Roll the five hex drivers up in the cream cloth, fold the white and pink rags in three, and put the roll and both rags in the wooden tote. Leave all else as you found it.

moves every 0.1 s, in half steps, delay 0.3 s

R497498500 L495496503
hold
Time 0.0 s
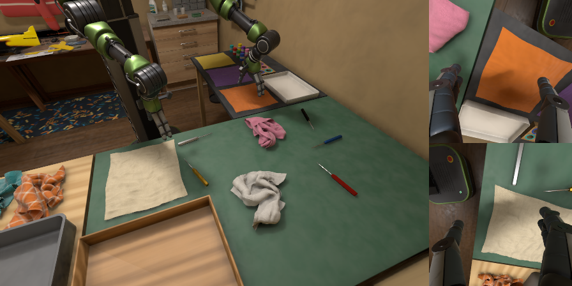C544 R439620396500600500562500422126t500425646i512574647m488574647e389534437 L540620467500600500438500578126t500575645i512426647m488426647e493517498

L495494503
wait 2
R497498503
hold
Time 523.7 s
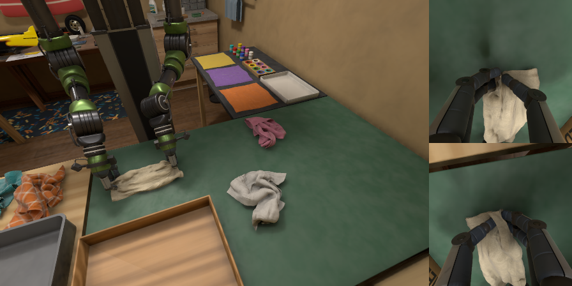C544 R404644345500600500472500596005t500487646i512508647m488510648e355568434 L454644367500600499538499408002t500510647i512493647m488489648e458568467

Rt500503499i500498499m500497499 Lt500493498i500503498m500506497
Rt500507498i500496498m500495498 Lt500490496i500505497m500508496
Rt500510496i500494497m500494496 Lt500490496i500506497m500509496
hold
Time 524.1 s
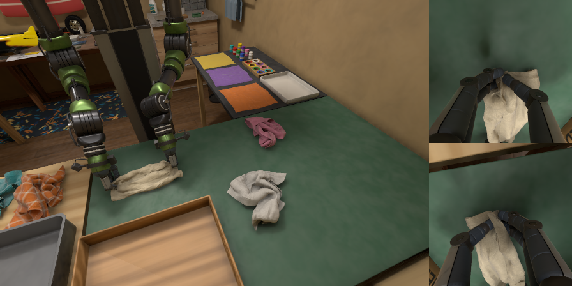C544 R404645346500600500472500596001t500486646i512504647m488505647e355568434 L454644367500600500538499408000t500511646i512497647m488492648e458568467

Rm500494497
Rt500508497
hold
hold
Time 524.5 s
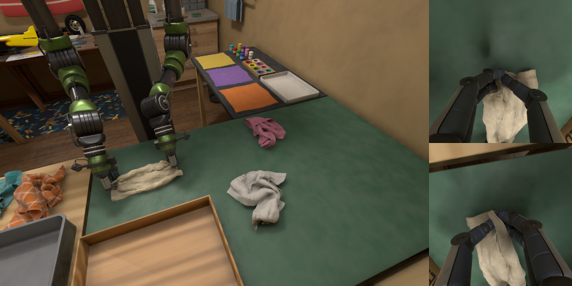C544 R404645345500600500472500596000t500488645i512503646m488505646e355568434 L454645367500600500538500408000t500509645i512498646m488493648e458568467

hold
hold
hold
hold
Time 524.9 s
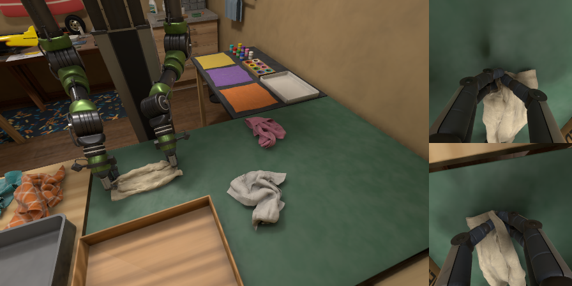C544 R404645346500600500472500596000t500488645i512503646m488505647e355568434 L454645367500600500538499408000t500509645i512498646m488493648e458568467

hold
hold
hold
hold
hold
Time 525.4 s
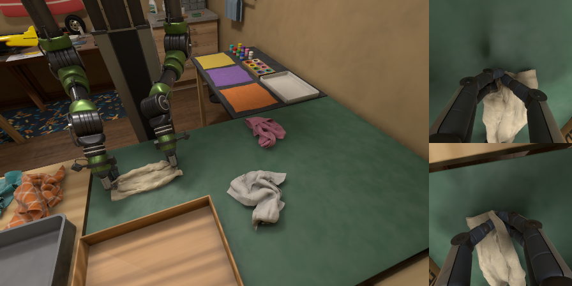C544 R404645346500600500472500596000t500488645i512503646m488505647e355568434 L454645367500600500538499408000t500509645i512498646m488493648e458568467

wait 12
Rt500514494i500490495m500489495 Lt500485493i500510495m500513494
Rt500522488i500483491m500482491 Lt500477487i500516491m500520490
Rt500526485i500480489m500479488 Lt500474484i500519489m500523487
Li500519489
hold
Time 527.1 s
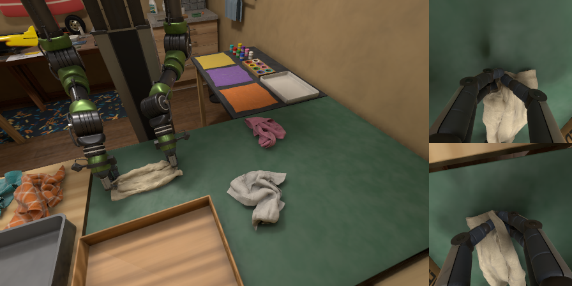C544 R404645346500600500472500596000t500488645i512503646m488505647e355568434 L454645367500600500538500408000t500508645i512498646m488493648e458568467

Rm500479489 Lt500477486
hold
hold
hold
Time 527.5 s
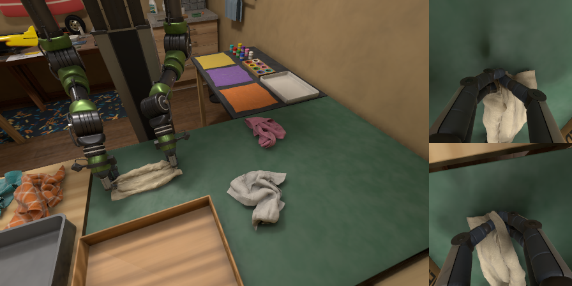C544 R403645346500600500472500596000t500489644i512503646m488504646e355568434 L454645367500600500538500408000t500506644i512499645m488493647e458568467

R499498502 L501496503
R497494501 L502492501
R497488501 L502486501
R497482501 L501482503
R497476501 L501478503
R497476503 L501476503
R497476503 L502476501
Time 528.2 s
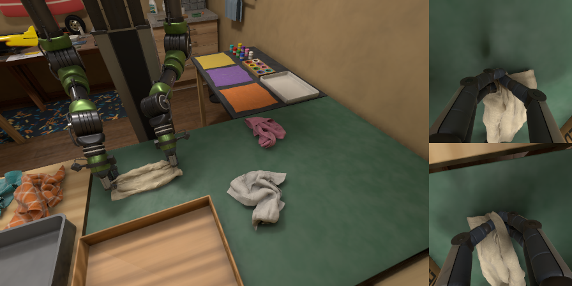C544 R403644346500600500472500596000t500489644i512502646m488504646e355568434 L455644367500600500538500408000t500506644i512499645m488493647e458568467

R497476503 L502476501
R497476501 L502476501
R497476501 L501476503
R499476504 L501476503
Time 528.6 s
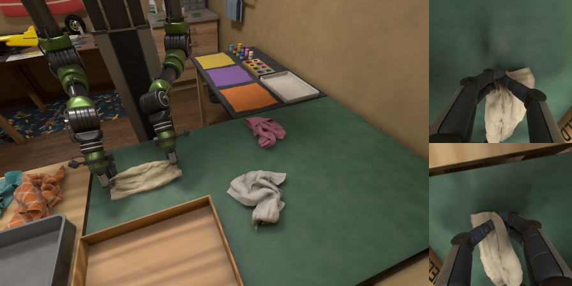C544 R403641346500600500472500596000t500489644i512502646m488504646e354568435 L455640367500600500538500408000t500506644i512499645m488493647e459568468

R499476504 L501478503
R499476504 L502476501
R497478503 L501478503
R497480501 L501480503
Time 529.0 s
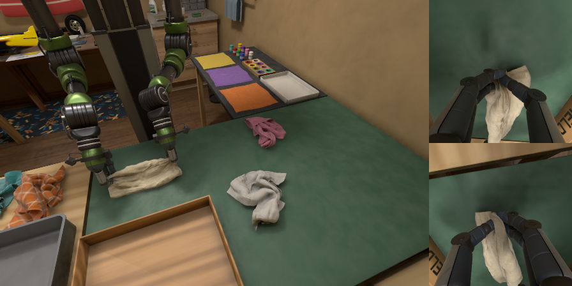C544 R403637346500600500472500596000t500490644i512502646m488504646e354568436 L455637367500600500538500408000t500506644i512499645m488493647e459568469

R497484501 L501484503
hold
hold
hold
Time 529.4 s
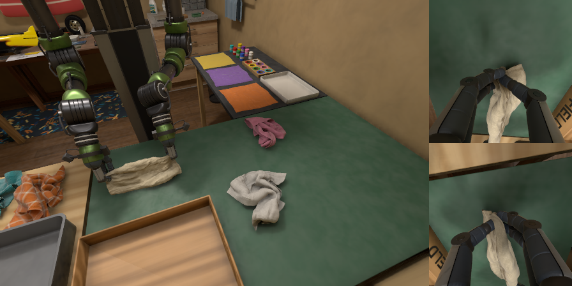C544 R402633346500600500472500596000t500490644i512502646m488503646e353568437 L455633367500600500538500408000t500506644i512499645m488493647e459568469

R499498502
hold
hold
hold
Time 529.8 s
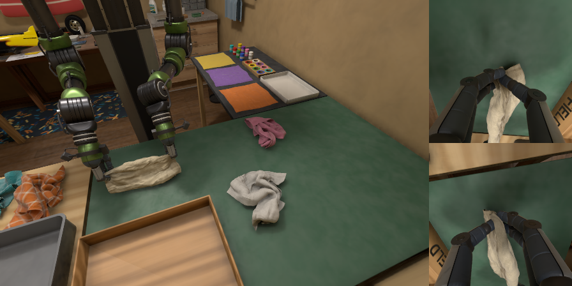C544 R402632346500600500472500596000t500490644i512502646m488504646e353568437 L455632367500600500538500408000t500506644i512499645m488493647e459568469

R499502504 L499500502
R499504504 L499504502
R497510508 L501510504
R497514508 L501514504
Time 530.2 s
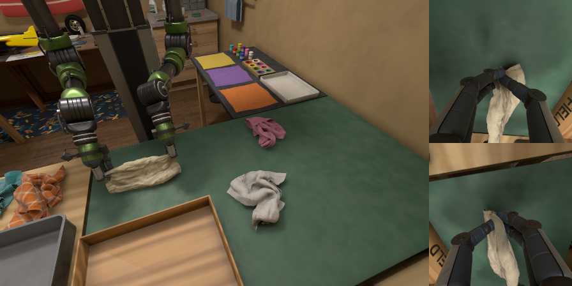C544 R402632346500600500472500596000t500490644i512502646m488504646e353568437 L455632367500600500538500408000t500506644i512499645m488493647e459568469

R497516509 L500516506
R497516509 L500518506
R496516511 L499518508
R493516513 L499518510
